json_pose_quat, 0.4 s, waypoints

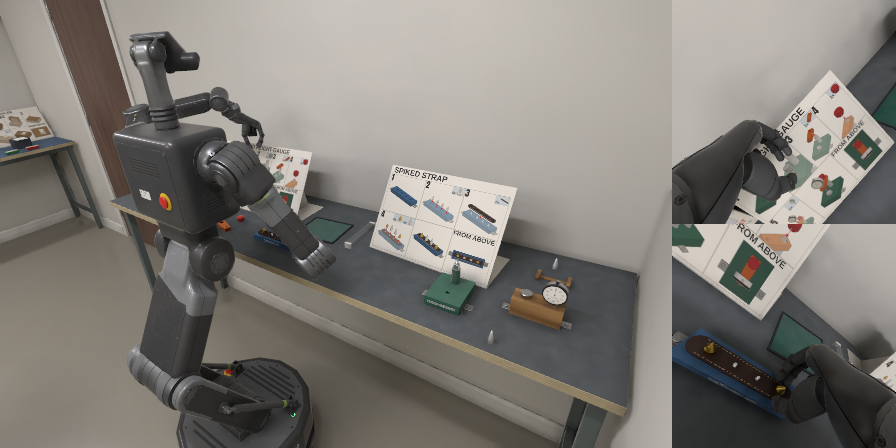R 300 -58 41, 1 0 -100, 100 -4 1, 20, tips 15 29 124, 24 63 125, 6 64 125, -10 42 59, -22 41 53. L 481 249 302, 0 0 -100, -97 26 0, 25, tips 15 -27 124, 24 -67 126, 6 -66 125, -10 -40 66, -21 -39 60. Base. Camera -546 -960 699, 70 55 -45, 59 -80 -7
{"right": {"position": [0.300, -0.058, 0.041], "rotation": [0.003, 0.721, 0.693, 0.004], "gripper": 0.020, "thumb": [0.015, 0.029, 0.124], "index": [0.024, 0.063, 0.125], "middle": [0.006, 0.064, 0.125], "ring": [-0.010, 0.042, 0.059], "little": [-0.022, 0.041, 0.053]}, "left": {"position": [0.481, 0.249, 0.302], "rotation": [0.001, -0.608, 0.794, -0.002], "gripper": 0.025, "thumb": [0.015, -0.027, 0.124], "index": [0.024, -0.067, 0.126], "middle": [0.006, -0.066, 0.125], "ring": [-0.010, -0.040, 0.066], "little": [-0.021, -0.039, 0.060]}, "base": [0.000, 0.000, 0.000]}

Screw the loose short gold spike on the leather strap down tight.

{"right": {"position": [0.299, -0.058, 0.042], "rotation": [0.003, 0.379, 0.925, 0.002], "gripper": 0.022, "index": [0.024, 0.064, 0.125], "middle": [0.006, 0.066, 0.126], "ring": [-0.010, 0.041, 0.065], "little": [-0.021, 0.039, 0.059]}, "left": {"position": [0.481, 0.248, 0.303], "gripper": 0.024}}
